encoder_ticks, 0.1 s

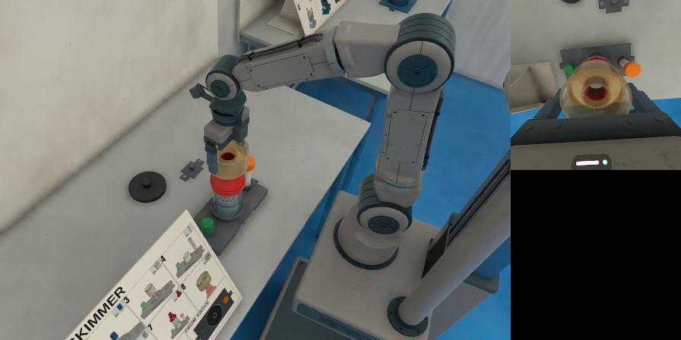R joints -11 3 -5 118 1 59 13, 436 40 1011, 0 1 -100, -13 -99 -1, 99. Torso joints 452. Base. Camera 136 618 1739, 23 -60 -77, -90 -42 6
1923,2082,1987,3386,2058,2724,2193,99,452,0,0,2048

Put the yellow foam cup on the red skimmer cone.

1923,2086,1987,3393,2059,2713,2192,89,452,0,0,2048
